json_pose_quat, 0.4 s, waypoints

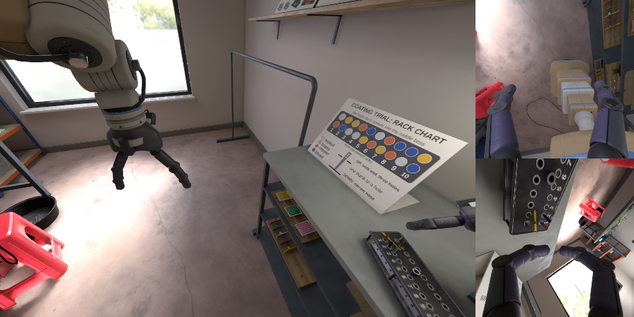R 349 -438 936, 29 67 -69, -31 75 59, 13, tips 0 -15 130, 0 14 131. L 400 177 1058, 0 0 -100, 0 -100 0, 126, tips 0 75 146, 0 -74 147. Base. Head -2 36. Camera 113 -5 1335, 81 -2 -59, -3 -100 0
{"right": {"position": [0.349, -0.438, 0.936], "rotation": [0.195, -0.096, 0.914, 0.344], "gripper": 0.013, "thumb": [0.000, -0.015, 0.130], "index": [0.000, 0.014, 0.131]}, "left": {"position": [0.400, 0.177, 1.058], "rotation": [0.001, -1.000, 0.000, 0.001], "gripper": 0.126, "thumb": [0.000, 0.075, 0.146], "index": [0.000, -0.074, 0.147]}, "base": [0.000, 0.000, 0.000], "head": [-0.032, 0.631]}

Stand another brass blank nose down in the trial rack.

{"right": {"position": [0.360, -0.435, 0.932], "rotation": [0.235, -0.461, 0.836, 0.183]}, "left": {"rotation": [0.001, -1.000, 0.000, 0.000]}}
